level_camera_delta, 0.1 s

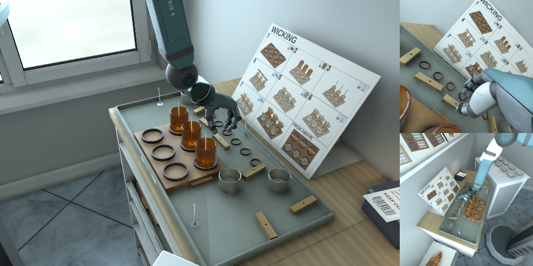R 58 565 811, 2 100 3, 91 -3 42, 24, tips 15 28 124, 21 66 125, 4 67 125. Camera 627, 0 58 81, 100 0 0

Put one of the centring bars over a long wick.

R500505500500500500501t500499499i500500500m500499500
